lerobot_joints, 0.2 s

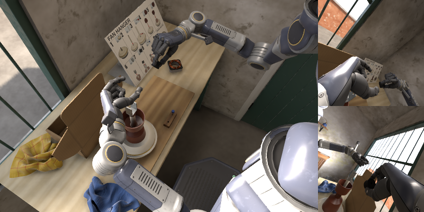R joints 60 36 -65 86 115 -69 -74, 483 -93 346, 16 75 -64, 21 60 77, 10, tips 15 30 124, 16 64 125, 6 45 63, -10 43 56, -22 42 51. L joints 60 26 -57 99 93 -62 24, 485 78 404, -12 -98 -13, -99 13 0, 33, tips 15 -14 124, 15 -80 125, 6 -44 74, -10 -40 66, -21 -39 60. Torso joints 704. Base. Camera 229 390 910, 24 -48 -84, -87 -48 3
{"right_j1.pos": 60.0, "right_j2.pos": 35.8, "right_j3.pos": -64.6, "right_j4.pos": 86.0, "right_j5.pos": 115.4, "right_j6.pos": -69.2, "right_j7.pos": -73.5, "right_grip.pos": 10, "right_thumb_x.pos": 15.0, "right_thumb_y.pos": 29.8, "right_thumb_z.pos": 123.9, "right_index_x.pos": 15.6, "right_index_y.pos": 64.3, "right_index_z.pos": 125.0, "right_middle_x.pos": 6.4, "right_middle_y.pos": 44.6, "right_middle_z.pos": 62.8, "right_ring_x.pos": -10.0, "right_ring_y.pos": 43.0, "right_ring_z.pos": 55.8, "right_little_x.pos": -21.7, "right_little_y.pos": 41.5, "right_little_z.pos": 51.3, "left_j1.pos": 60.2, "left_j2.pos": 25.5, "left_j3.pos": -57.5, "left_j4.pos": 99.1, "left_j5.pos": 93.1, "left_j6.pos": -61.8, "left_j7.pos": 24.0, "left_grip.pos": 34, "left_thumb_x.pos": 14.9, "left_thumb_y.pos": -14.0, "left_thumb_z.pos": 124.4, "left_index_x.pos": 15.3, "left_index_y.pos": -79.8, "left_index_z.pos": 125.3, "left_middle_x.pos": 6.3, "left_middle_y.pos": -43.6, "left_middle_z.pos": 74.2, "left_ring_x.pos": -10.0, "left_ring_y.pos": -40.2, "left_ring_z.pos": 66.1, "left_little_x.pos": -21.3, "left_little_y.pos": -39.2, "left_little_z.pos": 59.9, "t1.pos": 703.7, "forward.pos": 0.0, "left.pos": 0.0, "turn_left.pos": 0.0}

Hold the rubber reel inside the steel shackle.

{"right_j1.pos": 54.4, "right_j2.pos": 33.9, "right_j3.pos": -61.5, "right_j4.pos": 86.9, "right_j5.pos": 121.2, "right_j6.pos": -68.5, "right_j7.pos": -77.0, "right_grip.pos": 0, "right_thumb_x.pos": 16.4, "right_thumb_y.pos": 41.2, "right_thumb_z.pos": 120.7, "right_index_x.pos": 17.3, "right_index_y.pos": 52.0, "right_index_z.pos": 121.2, "right_middle_x.pos": 6.4, "right_middle_y.pos": 44.6, "right_middle_z.pos": 62.7, "right_ring_x.pos": -10.1, "right_ring_y.pos": 43.3, "right_ring_z.pos": 55.6, "right_little_x.pos": -21.1, "right_little_y.pos": 40.7, "right_little_z.pos": 52.0, "left_j1.pos": 57.3, "left_j2.pos": 23.7, "left_j3.pos": -59.0, "left_j4.pos": 100.7, "left_j5.pos": 91.0, "left_j6.pos": -57.9, "left_j7.pos": 25.7, "left_grip.pos": 34, "left_thumb_x.pos": 14.9, "left_thumb_y.pos": -13.9, "left_thumb_z.pos": 124.4, "left_index_x.pos": 15.3, "left_index_y.pos": -80.0, "left_index_z.pos": 125.4, "left_middle_x.pos": 6.3, "left_middle_y.pos": -43.9, "left_middle_z.pos": 74.7, "left_ring_x.pos": -10.1, "left_ring_y.pos": -40.0, "left_ring_z.pos": 66.6, "left_little_x.pos": -20.6, "left_little_y.pos": -39.3, "left_little_z.pos": 59.9, "t1.pos": 703.7, "forward.pos": 0.0, "left.pos": 0.0, "turn_left.pos": 0.0}
